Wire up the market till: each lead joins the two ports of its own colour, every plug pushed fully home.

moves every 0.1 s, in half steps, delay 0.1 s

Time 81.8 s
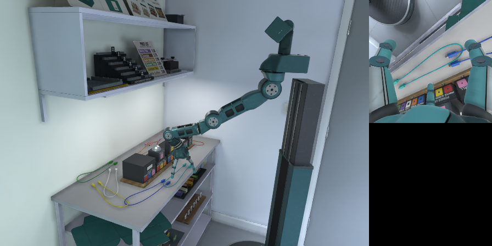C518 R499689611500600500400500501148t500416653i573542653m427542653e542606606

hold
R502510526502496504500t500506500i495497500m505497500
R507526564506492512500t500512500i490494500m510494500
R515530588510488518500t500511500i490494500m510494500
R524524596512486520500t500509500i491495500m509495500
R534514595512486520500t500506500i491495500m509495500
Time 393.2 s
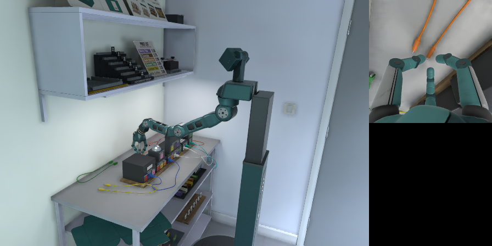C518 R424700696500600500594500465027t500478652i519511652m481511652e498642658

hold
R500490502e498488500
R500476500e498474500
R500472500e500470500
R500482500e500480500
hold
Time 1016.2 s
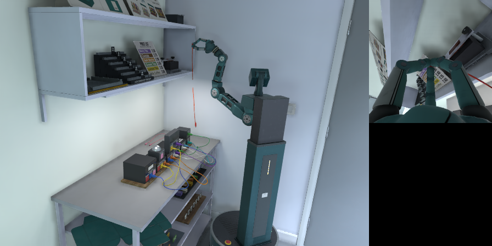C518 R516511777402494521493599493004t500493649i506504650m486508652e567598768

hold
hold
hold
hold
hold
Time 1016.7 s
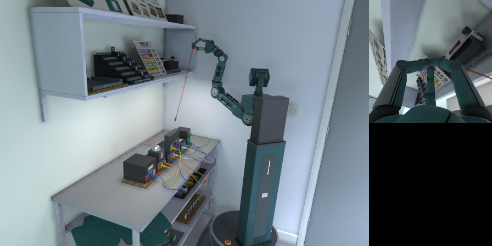C518 R516511777402494521493599493004t500493649i506504650m486508652e567598768

B500500501
B500500504
B500500509
B500500514
B500500519
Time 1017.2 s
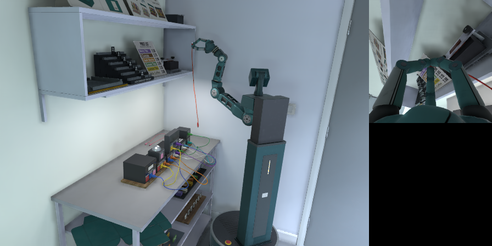C518 R515511775402494520493599493004t500493649i506504650m486508652e566598767

B500500524
R500500498 B500500528
B500500532
R498500498 B500500537
B500500541
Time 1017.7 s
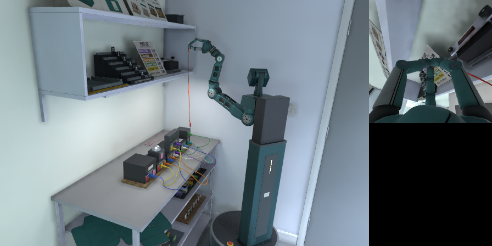C518 R508511764401494510493599492004t500493649i506504650m486508652e559598760

B500500545
B500500549
B500500553
B500500557
B500500561
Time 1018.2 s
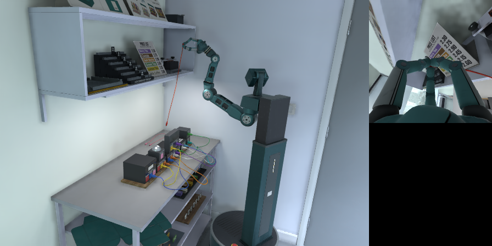C518 R497511741400494492495599491004t500493649i506504650m486508652e548598746

B500500564
B500500567
R502498498 B500500569
B500500572
B500500575
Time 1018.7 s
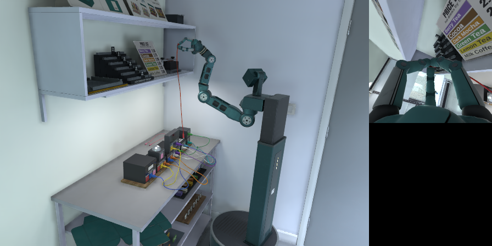C518 R489511706405494468497599490004t500493649i506504650m486508652e538598724

R500500498 B500500578
B500500579
B500500581
B500500583
B500500584
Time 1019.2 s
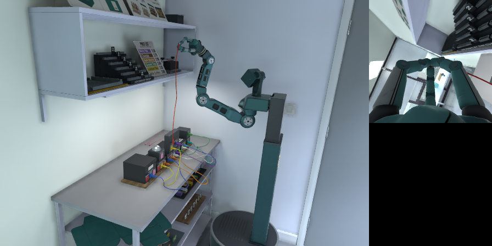C518 R492511664419494441500599490004t500493649i506504650m486508652e533598695

B500500584
R502500500500498500500 B500500585
B500500586
B500500586
B500500586
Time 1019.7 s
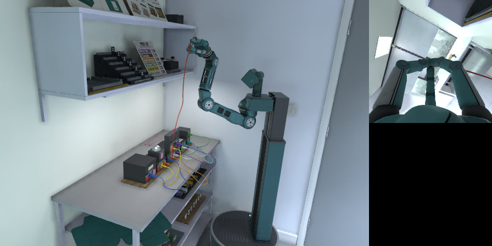C518 R509511621443494418504599491004t500493649i506504650m486508652e537598664

B500500586
B500500585
B500500583
B500500582
B500500581
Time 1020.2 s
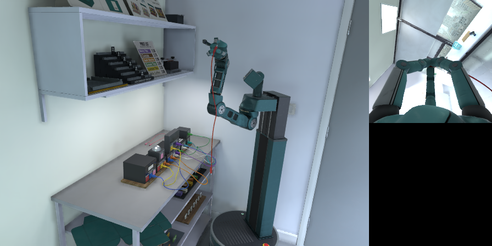C518 R539511585472494404506599492004t500493649i506504650m486508652e551598636

B500500579
B500500577
B500500575
B500500573
B500500569
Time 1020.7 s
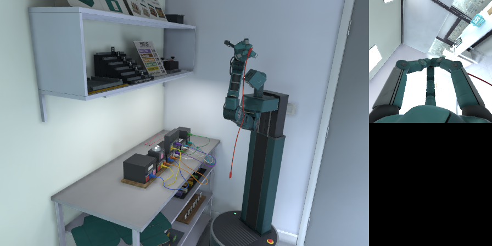C518 R575511563502494400508599494004t500493649i506504650m486508652e572598615

B500500566
R498500502 B500500563
B500500560
B500500556
B500500552
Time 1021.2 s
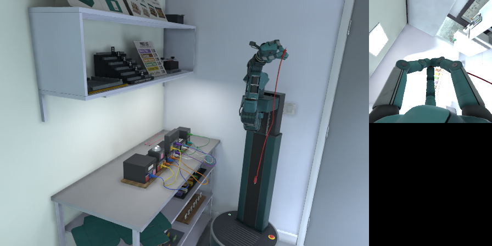C518 R609511553527494404510599497004t500493649i506504650m486508652e593598603

B500500549
R498498500 B500499545
B500499540
B500499536
B500499532
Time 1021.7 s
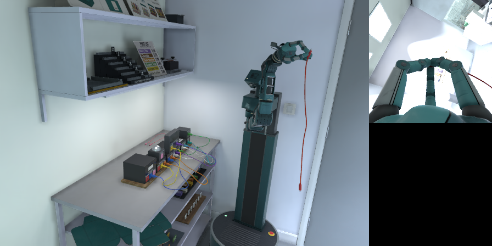C518 R635511552544494410510599499004t500493649i506504650m486508652e610598598

B500499527
B500499522
R498500500 B500499517
R496500500500502500500 B500499513
B500499508
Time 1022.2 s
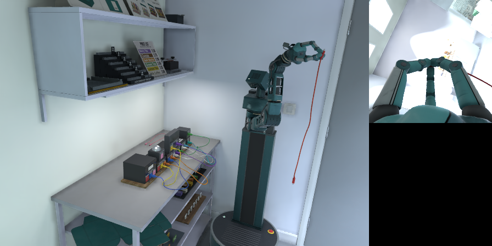C518 R649511553553494415510599500004t500493649i506504650m486508652e620598596

hold
B503499500
B509499500
B515499501
B522500503
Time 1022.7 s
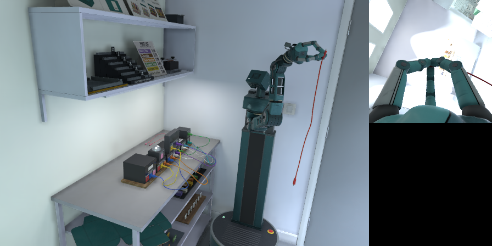C518 R649511553553494415510600499004t500493649i506504650m486508652e620598595

B528500504
B534500504
B539500504
B544500505
B549500505
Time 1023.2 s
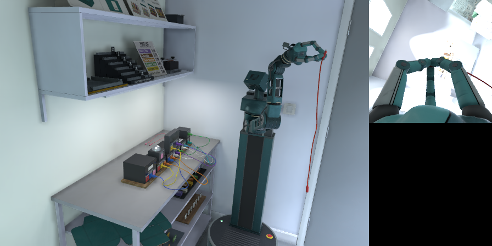C518 R642511537552494415510599499004t500493649i506504650m486508652e613598580

B554501505
B558501504
B562501502
B565501501
B567501502
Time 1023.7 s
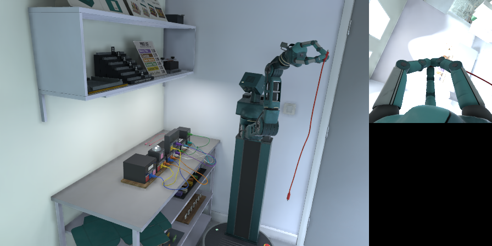C518 R630511509553494415510599500004t500493649i506504650m486508652e601598552

B569501501
B571501500
B572500499
B572500499
B572500500
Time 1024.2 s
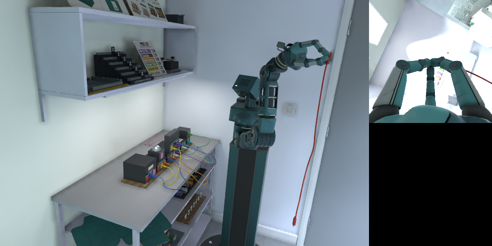C518 R614511474553494416510599500004t500493649i506504650m486508652e585598517

B570500500
B569500500
B567500500
B565500500
B562500500
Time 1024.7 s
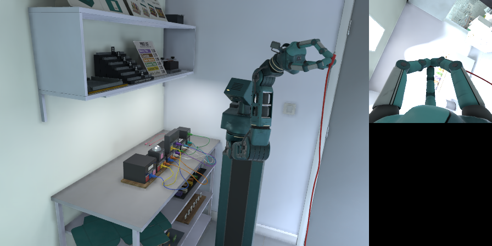C518 R598511439553494416510599500004t500493649i506504650m486508652e569598482

B558500501
B553500501
B549500500
B544500500
B539500500
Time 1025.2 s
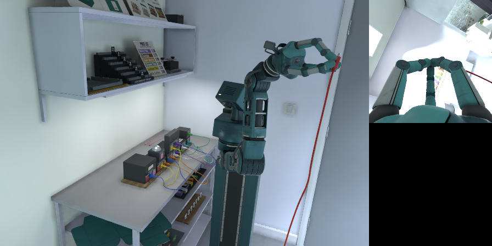C518 R585511410553494416510599500004t500493649i506504650m486508652e556598454

B533500500
B527500500
B521500500
B515500500
B508500500
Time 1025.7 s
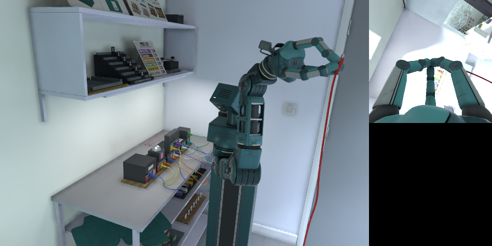C518 R578511394554494416510599500004t500493649i506504650m486508652e549598438

hold
hold
hold
hold
hold
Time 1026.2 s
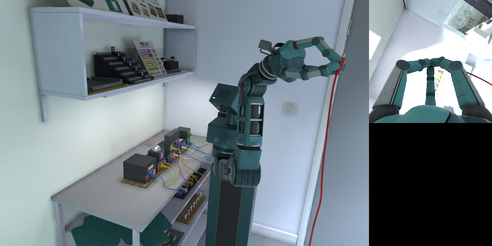C518 R578511394554494416510599500004t500493649i506504650m486508652e549598436

hold
hold
hold
hold
hold
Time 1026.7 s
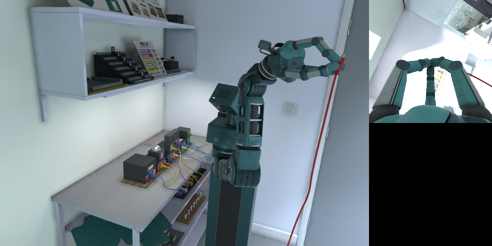C518 R578511393554494416510599500004t500493649i506504650m486508652e548598436

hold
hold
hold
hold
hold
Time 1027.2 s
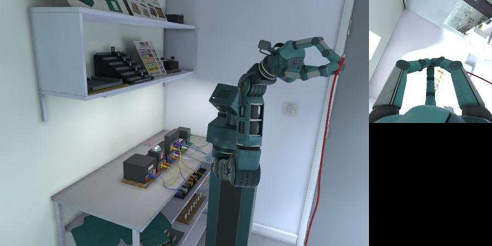C518 R578511393553494416510599500004t500493649i506504650m486508652e548598436

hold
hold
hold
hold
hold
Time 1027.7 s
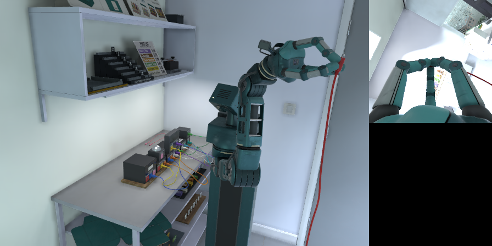C518 R578511393553494416510599500004t500493649i506504650m486508652e548598436

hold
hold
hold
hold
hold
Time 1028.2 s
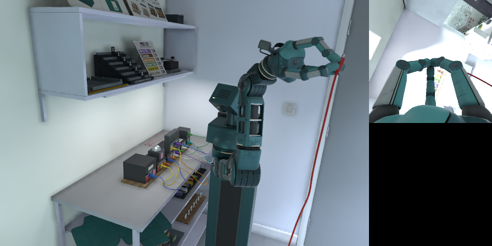C518 R578511393553494416510599500004t500493649i506504650m486508652e548598436

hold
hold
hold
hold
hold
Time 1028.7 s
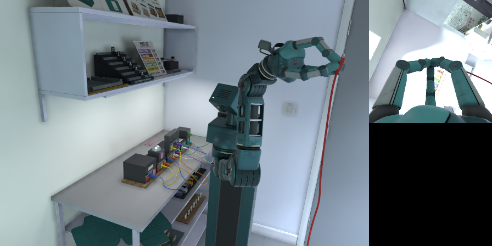C518 R578511393553494416510599500004t500493649i506504650m486508652e548598436

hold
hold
R469500536494508498500
R441500571488516494500
R429500587486518494500
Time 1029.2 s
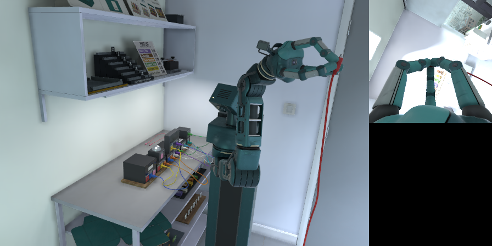C518 R575511396551493415511599498004t500493649i506504650m486508652e547598436

R429500585488518494500
R431500583488518494500
R433500581486518494500
R433500581486520492500
R431498581488520492500
